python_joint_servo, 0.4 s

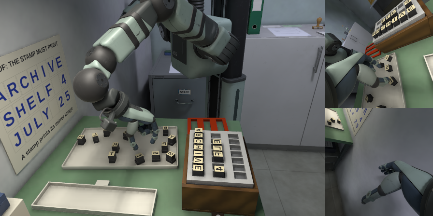R joints 170 41 89 142 80 -41 14, 283 -139 250, 0 0 -100, 100 0 0, 81, tips 13 -10 103, 18 89 104, 3 90 105, -11 90 102. L joints 128 10 -23 73 27 -91 134, 427 430 69, 0 0 -100, 99 12 0, 21, tips 13 -16 104, 13 -62 105, 6 -37 62, -8 -34 55. Torso joints 606. Base. Camera 547 906 425, -30 -83 -47, -93 37 -5
right.servo_j([2.973, 0.724, 1.548, 2.479, 1.392, -0.719, 0.245])
right.gripper.move(0.081)
right.move_thumb(0.013, -0.010, 0.103)
right.move_index(0.018, 0.089, 0.104)
right.move_middle(0.003, 0.090, 0.105)
right.move_ring(-0.011, 0.090, 0.102)
left.servo_j([2.240, 0.182, -0.400, 1.277, 0.474, -1.588, 2.335])
left.gripper.move(0.021)
left.move_thumb(0.013, -0.016, 0.104)
left.move_index(0.013, -0.062, 0.105)
left.move_middle(0.006, -0.037, 0.062)
left.move_ring(-0.008, -0.034, 0.055)
torso.move(0.606)
base.move(0.000, 0.000, 0.000)

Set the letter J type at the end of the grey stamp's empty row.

right.servo_j([2.974, 0.724, 1.549, 2.480, 1.391, -0.720, 0.246])
left.servo_j([2.185, 0.219, -0.316, 1.210, 0.520, -1.591, 2.407])
left.gripper.move(0.020)
